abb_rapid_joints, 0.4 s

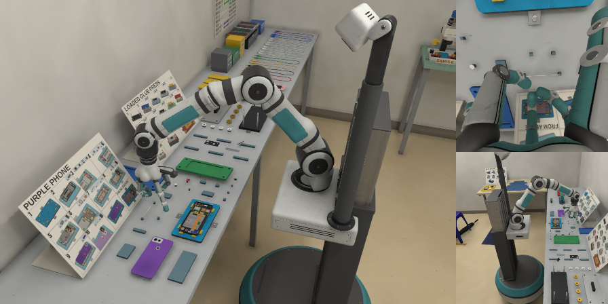R joints -19 32 90 0 58 -12, 611 193 74, -1 0 -100, 86 51 -1, 15, tips 0 -15 133, 112 -37 129, 9 12 133, -9 12 133, -113 -37 129. Torso joints 521. Base. Camera 33 1184 1033, 23 -79 -57, -96 -29 1
MoveAbsJ [-19.1,32.0,90.0,0.2,58.4,-11.6], vmax, fine, tool0;
g_MoveTo 14.8;
Set_thumb [0.0,-15.4,132.8];
Set_index [112.4,-36.6,129.4];
Set_middle [9.1,12.5,132.8];
Set_ring [-9.0,12.4,132.8];
Set_little [-112.8,-36.6,129.0];
Set_torso [521.3];
Set_base [0.0,0.0,0.0];

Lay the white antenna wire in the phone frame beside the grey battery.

MoveAbsJ [-17.2,38.1,81.9,0.2,59.9,16.6], vmax, fine, tool0;
g_MoveTo 14.6;
Set_thumb [0.0,-14.7,132.0];
Set_index [112.9,-36.6,129.4];
Set_middle [9.3,12.6,132.0];
Set_ring [-9.2,12.6,132.0];
Set_little [-112.5,-37.1,129.2];
Set_base [-0.1,0.0,0.0];
